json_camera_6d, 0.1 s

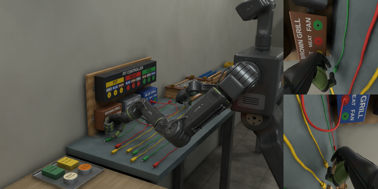R 269 60 2058, 36 52 78, -85 -15 50, 9, tips 17 30 106, 18 64 107, 6 44 74, -10 40 66, -21 39 59. L -157 199 1572, -53 81 -26, 67 22 -71, 7, tips 18 -30 107, 18 -62 107, 6 -43 74, -9 -40 66, -21 -39 60. Base. Camera 653, 0 -96 -28
{"right": {"position": [0.269, 0.060, 2.058], "rotation": [-0.371, 0.843, -0.389, -0.855, -0.147, 0.498], "gripper": 0.009, "thumb": [0.017, 0.030, 0.106], "index": [0.018, 0.064, 0.107], "middle": [0.006, 0.044, 0.074], "ring": [-0.010, 0.040, 0.066], "little": [-0.021, 0.039, 0.059]}, "left": {"position": [-0.157, 0.199, 1.572], "rotation": [0.515, 0.550, 0.658, 0.671, 0.219, -0.708], "gripper": 0.007, "thumb": [0.018, -0.030, 0.107], "index": [0.018, -0.062, 0.107], "middle": [0.006, -0.043, 0.074], "ring": [-0.009, -0.040, 0.066], "little": [-0.021, -0.039, 0.060]}, "base": [0.000, 0.000, 0.000]}

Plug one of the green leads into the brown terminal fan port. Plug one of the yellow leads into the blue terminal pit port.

{"right": {"position": [0.271, 0.075, 2.063], "rotation": [-0.366, 0.843, -0.393, -0.861, -0.146, 0.488], "gripper": 0.009, "thumb": [0.017, 0.030, 0.106], "index": [0.017, 0.065, 0.107], "middle": [0.006, 0.044, 0.074], "ring": [-0.010, 0.040, 0.066], "little": [-0.021, 0.039, 0.059]}, "left": {"position": [-0.162, 0.215, 1.577], "rotation": [0.513, 0.549, 0.660, 0.672, 0.221, -0.707], "gripper": 0.009, "thumb": [0.017, -0.030, 0.107], "index": [0.017, -0.065, 0.108], "middle": [0.006, -0.043, 0.074], "ring": [-0.010, -0.040, 0.067], "little": [-0.021, -0.039, 0.059]}, "base": [0.000, 0.000, 0.000]}
